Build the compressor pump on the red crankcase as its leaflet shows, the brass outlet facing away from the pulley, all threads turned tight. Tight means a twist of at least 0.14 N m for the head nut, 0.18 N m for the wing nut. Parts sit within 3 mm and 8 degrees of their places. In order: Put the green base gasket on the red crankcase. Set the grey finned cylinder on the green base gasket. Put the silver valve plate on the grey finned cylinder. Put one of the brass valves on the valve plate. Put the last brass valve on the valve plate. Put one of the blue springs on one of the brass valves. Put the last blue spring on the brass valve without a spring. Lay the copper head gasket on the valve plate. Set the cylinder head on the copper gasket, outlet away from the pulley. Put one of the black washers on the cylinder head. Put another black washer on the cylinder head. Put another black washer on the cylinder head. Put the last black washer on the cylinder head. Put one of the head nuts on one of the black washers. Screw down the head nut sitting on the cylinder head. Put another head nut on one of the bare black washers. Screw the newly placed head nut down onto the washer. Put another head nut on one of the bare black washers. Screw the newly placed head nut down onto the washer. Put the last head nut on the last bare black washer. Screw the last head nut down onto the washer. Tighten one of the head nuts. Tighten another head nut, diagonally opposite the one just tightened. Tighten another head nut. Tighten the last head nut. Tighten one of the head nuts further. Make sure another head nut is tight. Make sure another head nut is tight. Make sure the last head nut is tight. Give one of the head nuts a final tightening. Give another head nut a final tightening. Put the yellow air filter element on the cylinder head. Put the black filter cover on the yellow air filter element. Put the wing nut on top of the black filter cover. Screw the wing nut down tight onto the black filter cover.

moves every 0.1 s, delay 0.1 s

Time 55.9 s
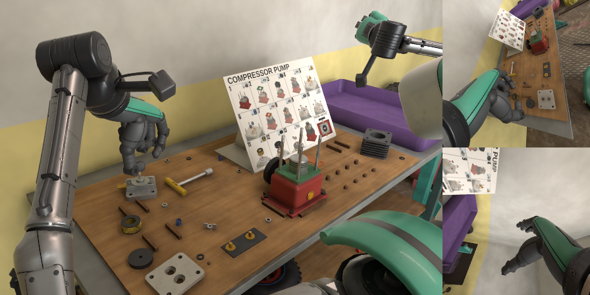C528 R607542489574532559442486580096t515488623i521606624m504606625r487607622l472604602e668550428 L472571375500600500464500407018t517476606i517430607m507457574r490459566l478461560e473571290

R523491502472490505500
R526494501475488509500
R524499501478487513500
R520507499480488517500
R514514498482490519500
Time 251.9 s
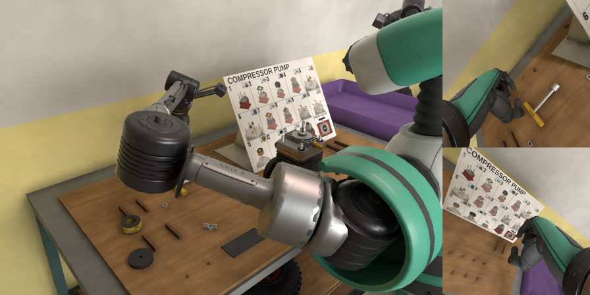C528 R600570505500600499443500582012t517528607i518566608m506543574r490541566l479538559e686571469 L474611475500600500536500407012t517472606i518434608m506456574r490460566l478461559e480558368

L505525551502502501500
L505525551
L505526550501501501500
L505527544501501501500
L504527536501501501500
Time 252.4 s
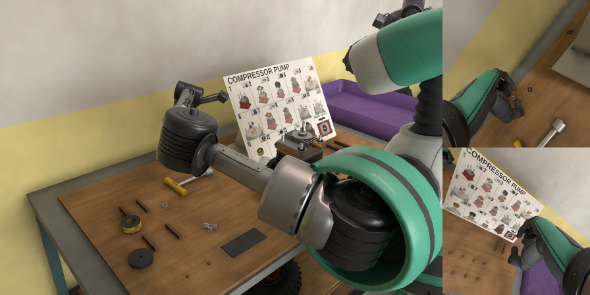C528 R600570505500600499443500582012t517528607i518566608m506543574r490541566l479538559e686571469 L476624500500600501534501406012t517472606i518434608m506456574r490460566l478461559e492567393

L502524521
L501517509
L500509501
hold
hold
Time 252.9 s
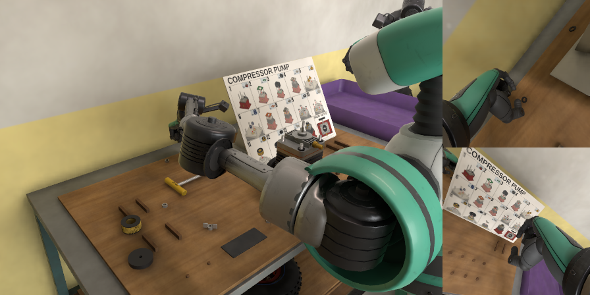C528 R600570505500600499443500582012t517528607i518566608m506543574r490541566l479538559e686571469 L476632506499600501534502406012t517472606i518434608m506456574r490460566l478461559e497573399

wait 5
L501500500
hold
hold
hold
L501506498
L501512497
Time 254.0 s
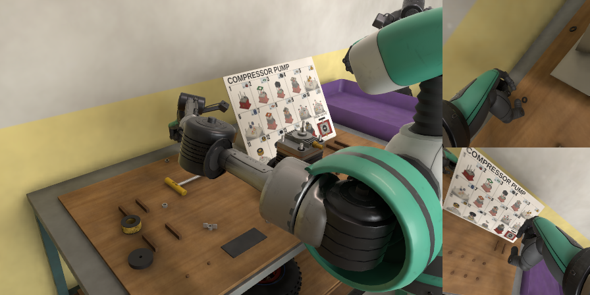C528 R600570505500600499443501582012t517528607i518566608m506543574r490541566l479538559e686571469 L476632506499600502534502406012t517472606i518434608m506456574r490460566l478461559e496573399

L500520497
L500522498e497509497
L501519499e498507498
L502511500
L502505500
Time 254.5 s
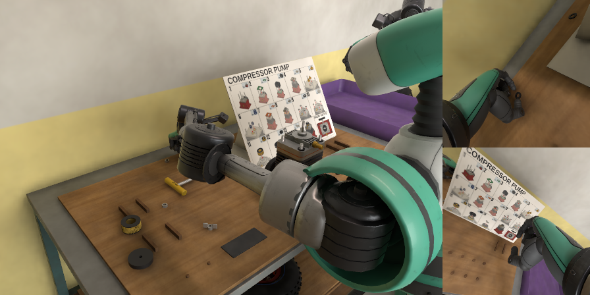C528 R600570505500600499443501582012t517528607i518566608m506543574r490541566l479538559e685571469 L476641505499600502534502406012t517472606i518434608m506456574r490460566l478461559e496576399

hold
hold
hold
Li499500500
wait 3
L501499500
L502499500
L503500501
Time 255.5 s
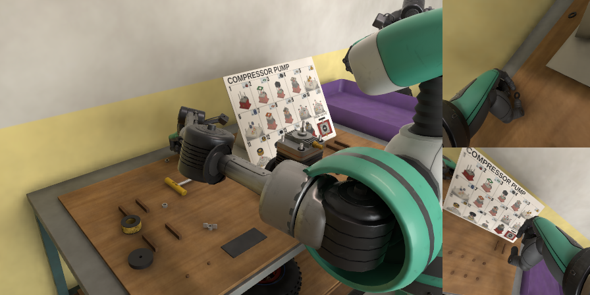C528 R600570505500600499443501582012t517528607i518566608m506543574r490541566l479538559e685571469 L476641505499600501534502406012t517472606i517434608m506456574r490460566l478461559e496576399

L504501500
L503502500
hold
hold
Lt500497500i500503500
L501502500t501495500i501505500
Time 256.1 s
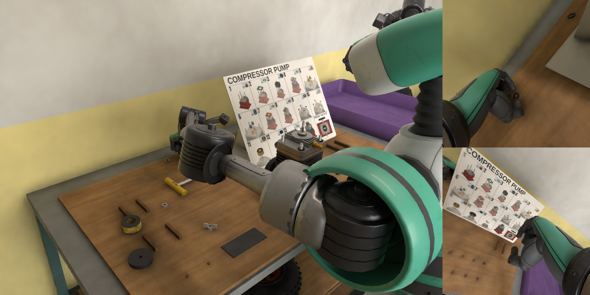C528 R600570505500600499443500582012t517528607i518566608m506543574r490541566l479538559e685571469 L476641505499600502534502406012t517472606i517434608m506456574r490460566l478461559e496577399

hold
Lt500497500i500505500
Li500505500
Lt500498500i500505500
Lt500501500i500501500
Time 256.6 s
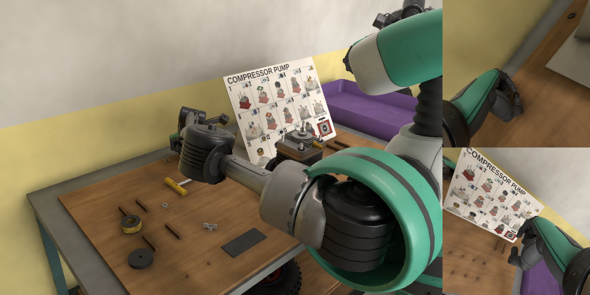C528 R600570505500600499443501582012t517528607i518566608m506543574r490541566l479538559e685571469 L476641505499600502534502406005t517468606i518440608m506456574r490460566l478461559e496577399

Lt500499499i500502499m500500499
L502502499t501497498i501504498m500500497r500500497l501500497
hold
Lt500496498i501505498m500500497r500500497
Lm500500497r500500497l501499498
Lm500500497l501499498
Lm500500497r500500497l500500498
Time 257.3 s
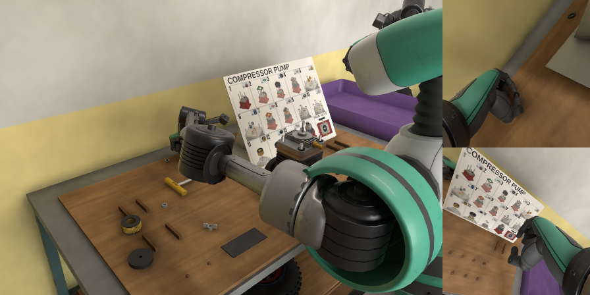C528 R600570505500600499443500582012t517528607i518566608m506543574r490541566l479538559e685571469 L476641505499600502534502406004t518467606i518440608m506456569r490460561l479460555e496577399

Lm500500497r500500497l500500498
hold
Lm500500497r500499498l500499498
hold
L501500500
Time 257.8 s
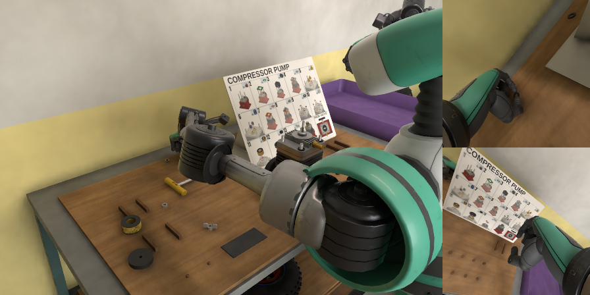C528 R600570505500600499443500582012t517528607i518566608m506543574r490541566l479538559e685571469 L476641505499600502534502406004t518467606i518440608m506456564r491459558l479459552e496577399

Lm500499498r499499499l500499499
L501498500
L502496500
L502492500r500498499
L502488499
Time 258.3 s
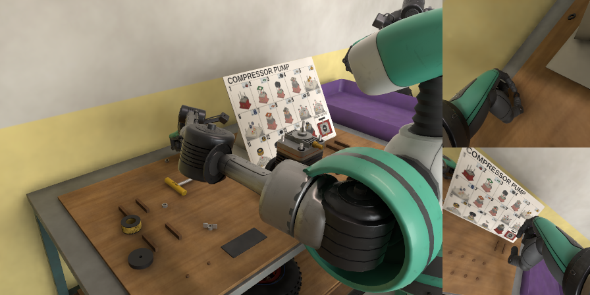C528 R600570505500600499443501582012t517528607i518566608m506543574r490541566l479538559e685571469 L476640505499600501534502406005t518467606i518440608m506455562r490458556l478458551e496576399

L506482495
L515476488
L525472479500499500500
L533471472500498500500e480470469
L537472469500497499500e484468469
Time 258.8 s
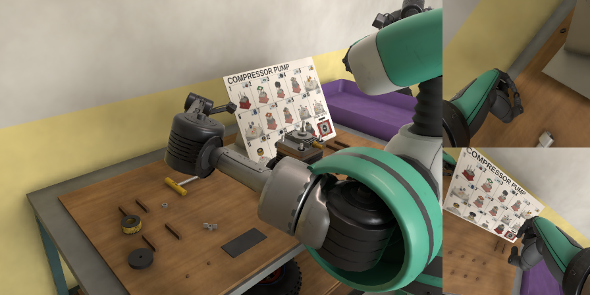C528 R600570505500600499443501582012t517528607i518566608m506543574r490541566l479538559e685571469 L484628498499600502535502406005t518467606i518440608m506455562r490457556l478458551e490565390

L539472468
L539473468499498499500
L539473468499498500500
L539472468499497500500e495479476
L540472468e497479477
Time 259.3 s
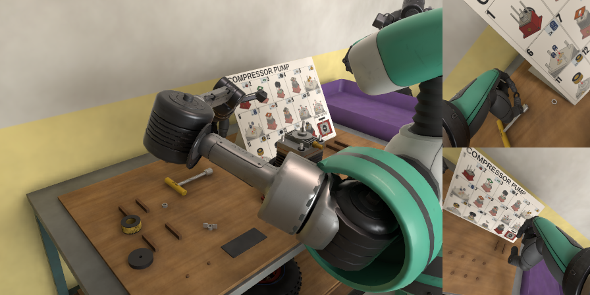C528 R600570505500600499443501582012t517528607i518566608m506543574r490541566l479538559e685571469 L503613482499600503539503408005t518467606i518440608m506455562r490457556l478458551e486552378

L540473468499498499500e499479478
L540472468499498499500
L540472468499497500500
L539472468
L539472468499498500500e503482482
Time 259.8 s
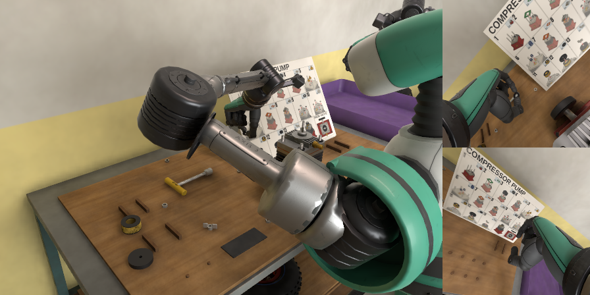C528 R600570505500600499443501582012t517528607i518566608m506543574r490541566l479538559e685571469 L522599465499600503542503409005t518467606i518440608m506455562r490457556l478458551e488542371

L540472468499498499500e506480483
L538475470499498499500
L535479473499498500500
L526489480
L515502489
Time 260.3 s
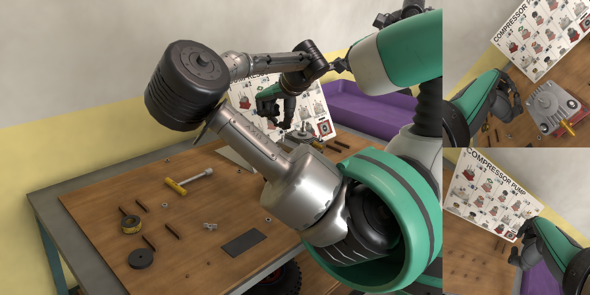C528 R600570505500600499443501582012t517528607i518566608m506543574r490541566l479538559e685571469 L538587451499600503546503411005t518467606i518440608m506455562r490457556l478458551e492533367

L507508496
L503506500
hold
hold
hold
hold
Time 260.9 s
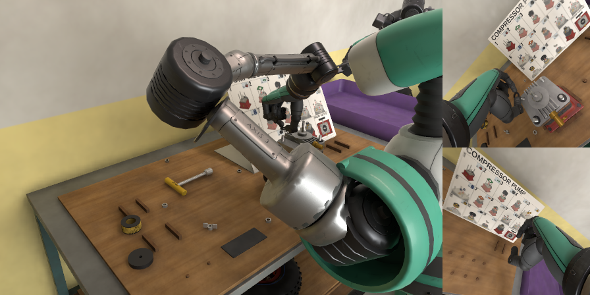C528 R600570505500600499443501582012t517528607i518566608m506543574r490541566l479538559e685571469 L540589450499600502545502411005t518467606i518440608m506455562r490457556l478458551e492533368

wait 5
L502500501
hold
hold
hold
L502504499500499500500
L502507499
L502508499
L502507500
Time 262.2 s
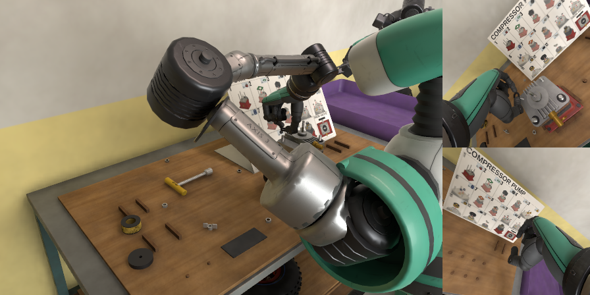C528 R600570505500600499443501582012t517528607i518566608m506543574r490541566l479538559e685571469 L540591450499600502546502411005t518467606i518440608m506455562r490457556l478458551e492534368

L502505500
L501503500
hold
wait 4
L502501500
L502503500
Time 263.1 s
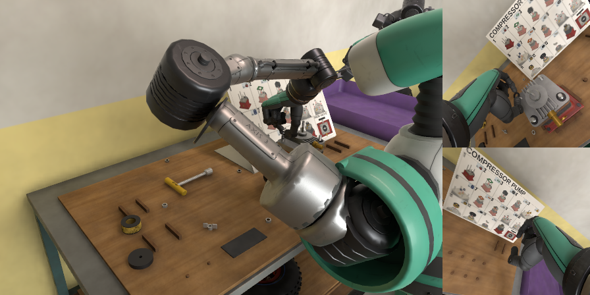C528 R600570505500600499443501582012t517528607i518566608m506543574r490541566l479538559e685571469 L540592450500600502546502411005t518467606i518440608m506455562r490457556l478458551e492534369

L502505499
L501506500
L501505500e497501493
L502505500
L502505500
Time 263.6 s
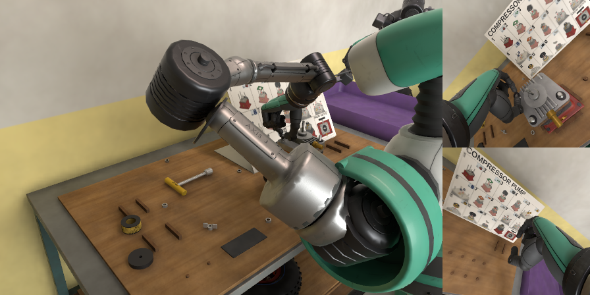C528 R600570505500600499443500582012t517528607i518566608m506543574r490541566l479538559e685571469 L540595450499600502546502411005t518467606i518440608m506455562r490457556l478458551e492534369

L502506500
L501506500
L502506500
L502504500
L502502500
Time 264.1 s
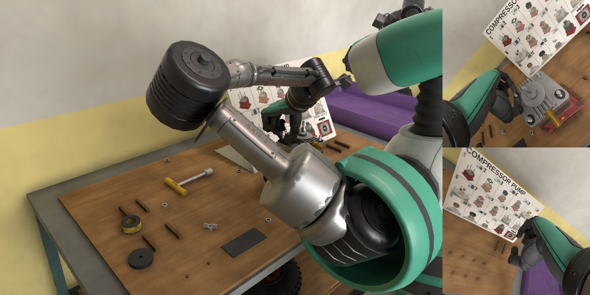C528 R600570505500600499443501582012t517528607i518566608m506543574r490541566l479538559e685571469 L540597450500600502546502411005t518467606i518440608m506455562r490457556l478458551e492535369

hold
hold
Lt500498499i500503498
Lt500501500i500501500
Li500499500
Lt500502500i500498500
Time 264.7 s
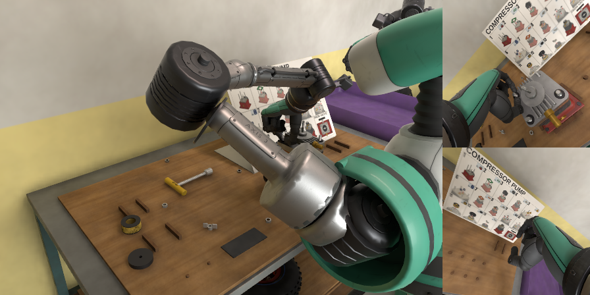C528 R600570505500600499443501582012t517528607i518566608m506543574r490541566l479538559e685571469 L540597450500600502546502411005t518468606i518440608m506455562r490457556l478458551e492535369

Lt500503500i500497500
Lt500504500i499495500m500501505r500502503l501502502
Lm500501506r500502506l501503503
Lm500500506r500502506l500501504
Li500499500m500500506r500500502l500501503
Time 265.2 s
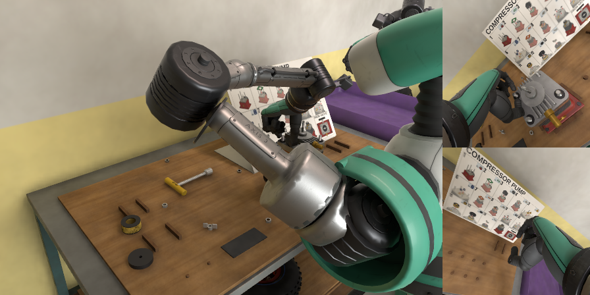C528 R600570505500600499443501582012t517528607i518566608m506543574r490541566l479538559e685571469 L540597450500600502546502411012t518472606i517435608m506456568r490459561l479461554e492535369

Lm500500506r500500502
L502499500r500500502l500500502
L502496500l500500502
L502490500r500500502
L501485500r500500502l501500502
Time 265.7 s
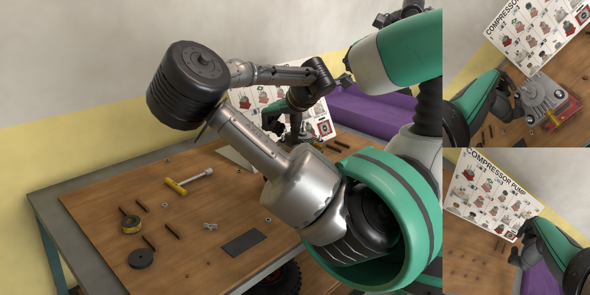C528 R600570505500600499443501582012t517528607i518566608m506543574r490541566l479538559e685571469 L540595450500600502546502411012t518473606i517434608m506456574r490459564l478461558e492534369

L501484500
L502487500l500500502
L502492500l500500501
hold
L501499501
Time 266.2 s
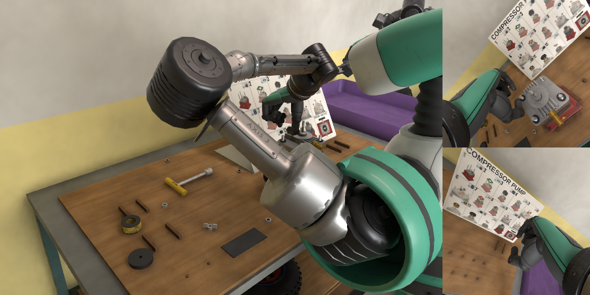C528 R600570505500600499443501582012t517528607i518566608m506543574r490541566l479538559e685571469 L540590450500600502546502411012t518473606i517434608m506456574r490459566l479461560e492533368

hold
hold
hold
L502495500
L502487499
L502476499e500495487
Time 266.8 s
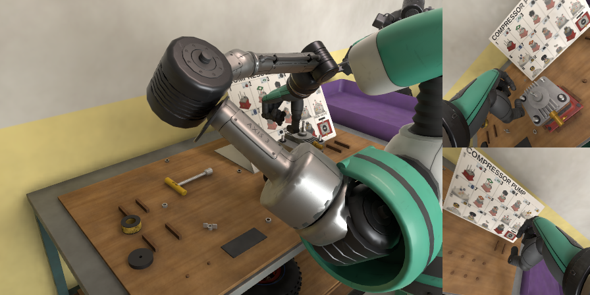C528 R600570505500600499443501582012t517528607i518566608m506543574r490541566l479538559e685571469 L540587450499600502546502411012t518473606i517434608m506456574r490459566l479461560e493533367

L502470500e501493487
L502472500
L502481500
L502491500
hold
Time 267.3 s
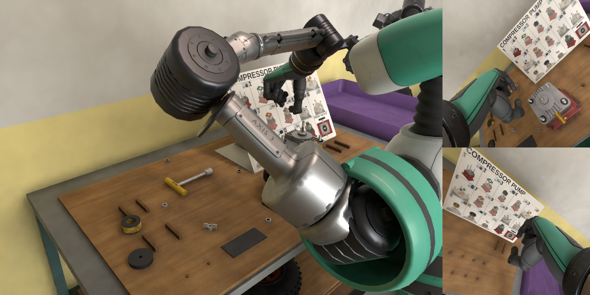C528 R600570505500600499443501582012t517528607i518566608m506543574r490541566l479538559e686571469 L540576450499600502546502411012t518473606i517434608m506456574r490459566l479461560e495529365

hold
hold
Lt503498501i500497501m500500501
Lt523487503i498481508m499498517r500501507l500500501
Lt542469496i501450506m498473545r498493532l500500514
Lt543452482i504438494m497421544r494453553l493478540
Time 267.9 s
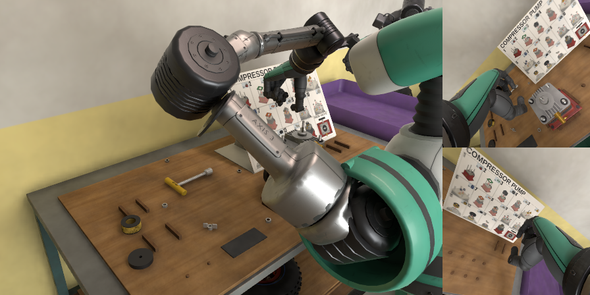C528 R600570505500600499443501582012t517528607i518566608m506543574r490541566l479538559e686571469 L540576450499600502546502411014t542460610i516410617m505453597r491461578l479462564e495529365

Lt522445470i508452485m499402512r490409532l481435536
Lt496452469i508477486m500422480r491412500l479424511
Lt488471480i506491492r500449481l485443485
Lt494490491i503497498m501491491
Lt497503506i502505505m500522515r503506504l499495495
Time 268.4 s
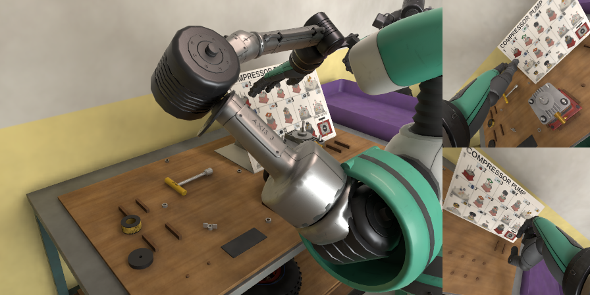C528 R600570505500600499443501582012t517528607i518566608m506543574r490541566l479538559e686571469 L540576450499600502546502411027t559397573i526360600m504348604r482362604l457380589e495529365

Lt493512515i502516513m501580518r503549518l504521513
Lt484518519i503521515m501605479r506592494l515566510
Lt477520516i502521513m501577442r507584453l520579475
Lt481512506r501546443l514554455
Lt489505501i499508504r500507465l508516463
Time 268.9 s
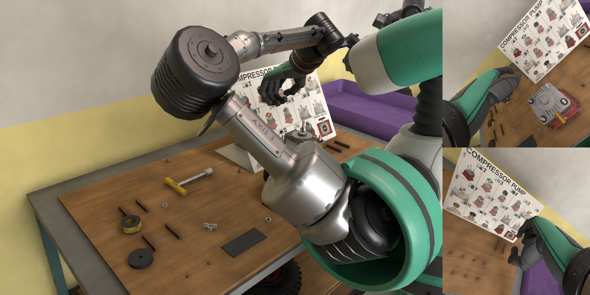C528 R600570505500600499443501582012t517528607i518566608m506543574r490541566l479538559e686571469 L540576450499600502546502411000t536419595i529387619m505460571r489463573l476464572e495529365

Lt496502500m500500493r501500490l503500486
Lt500502500r500499494l501499494
Lr501500498l501500498 B500498495
Lr500500498l500500498 B501491482
Lr500500499l500500498 B501482464
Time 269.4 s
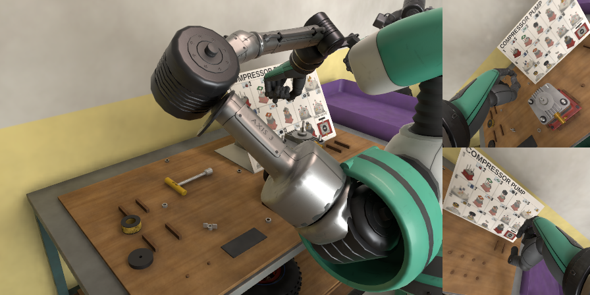C528 R603570505500600499445501583012t517528607i518566608m506543574r490541566l479538559e688571468 L542576451500600502544502410000t533422595i528390621m505460564r490462560l479464556e495529368

Ll500499498 B501475449
L507501504499500501500r500500499 B501470439
L505500500 B502469436
B502472441
B501480454
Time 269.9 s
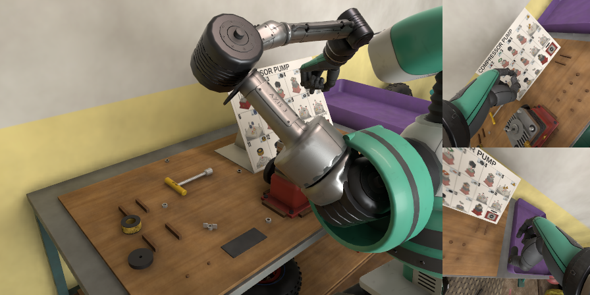C528 R642571513499600499462501593012t517528607i518566608m506543574r490541566l479538559e717571458 L571576471499600501526501403000t533422595i528390621m505460564r490463559l478463554e508529398

B500488472
hold
hold
hold
hold
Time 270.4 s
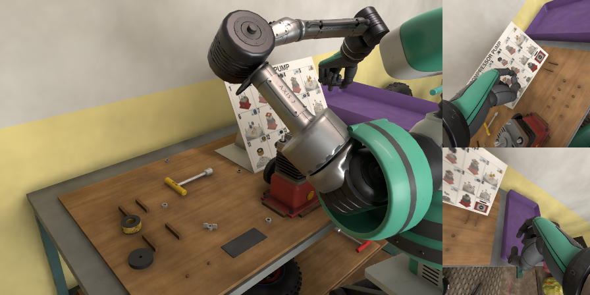C528 R650570511500600499467500594012t517528607i518566608m506543574r490541566l479538559e723571454 L577576474500600502521502402000t533422595i528390621m505460564r490463559l478463554e512529404

hold
hold
hold
hold
hold
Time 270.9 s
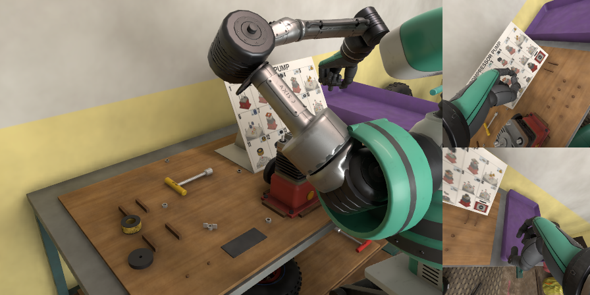C528 R650570512500600499467501594012t517528607i518566608m506543574r490541566l479538559e723571454 L578576474500600502521502402000t533422595i528390621m505460564r490463559l478463554e512529404

hold
L498501495500502501500
L493501488501505502500
L483500478502509504500
L474500470503513505500
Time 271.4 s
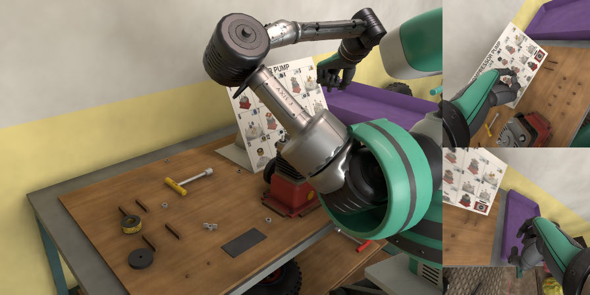C528 R650571512499600499466501594012t517528607i518566608m506543574r490541566l479538559e723571454 L574576470497600503515503401000t533422595i528390621m505460564r490463559l478463554e507531400

L467500466503516506500
L462501467503518507500e461537443
L456501475503519507500e465544439
L451502485503518507500
L448502497504517506500
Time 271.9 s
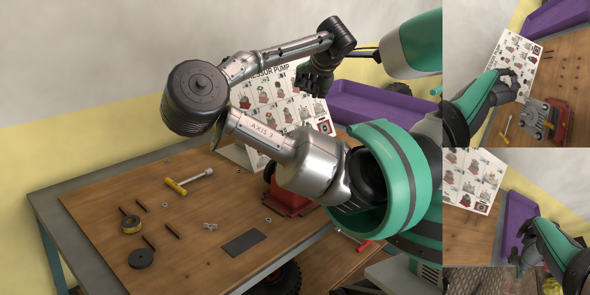C528 R650570512499600499466500594012t517528607i518566608m506543574r490541566l479538559e723571454 L552576457489599512484510402000t533422595i528390621m505460564r490463559l478463554e491548375

L446502507504517506500
L445501513504517506500
L445502516505516505500
L447506518505515505500
L449511520505514505500
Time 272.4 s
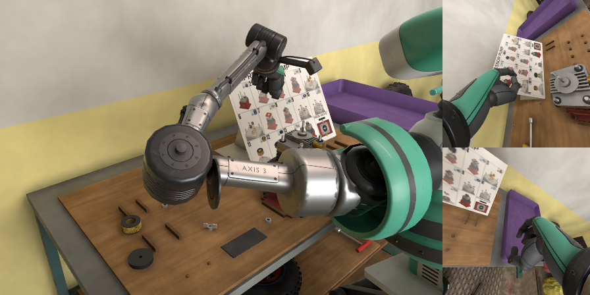C528 R650570512499600499467500594012t517528607i518566608m506543574r490541566l479538559e723571454 L524577463486596524456516412000t533422595i528390621m505460564r490463559l478463554e487564361

L452517523504513504500
L455523525504511503500
L460530527504509503500
L464535528504508502500e498504512
L467537529503507502500e497502516
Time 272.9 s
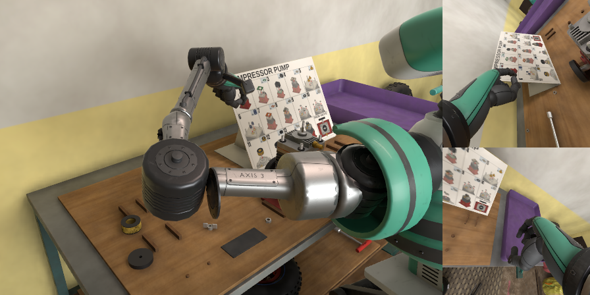C528 R650570512500600499467500594012t517528607i518566608m506543574r490541566l479538559e723571454 L501589477487594533440519423000t533422595i528390621m505460564r490463559l478463554e486568363

L468537529503507502500e497501521
L469538529503507502500
L468537529504507502500
L468537529503507501500
L468537529503506501500
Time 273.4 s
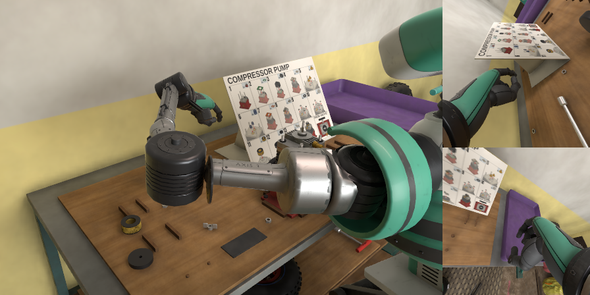C528 R650570512500600499467500594012t517528607i518566608m506543574r490541566l479538559e723571454 L484608492490592539430521431000t533422595i528390621m505460564r490463559l478463554e485570376

L469537529503506502500
L470536529504507502500
L477535532504507502500
L488534535503506502500
L508528535
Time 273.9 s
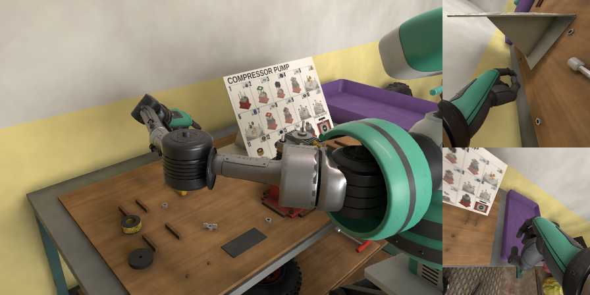C528 R650570512500600499467500594012t517528607i518566608m506543574r490541566l479538559e723571454 L470626508493589544423523441000t533422595i528390621m505460564r490463559l478463554e490580400

L524520533501502501500
L534513530
L537509528
L534506524
L530503521
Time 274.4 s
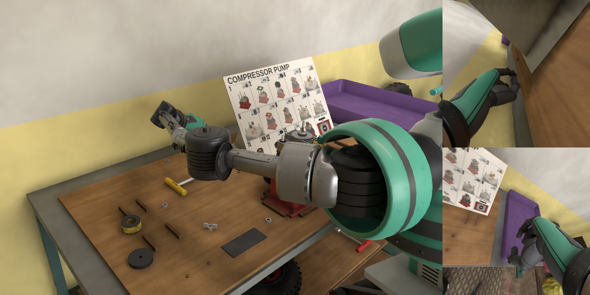C528 R650570512500600499467500594012t517528607i518566608m506543574r490541566l479538559e723571454 L483634524493589545422523442000t533422595i528390621m505460564r490463559l478463554e498584414

L527502518
L527501518
L527501517
L527500517e516500518
L526500517e517499519
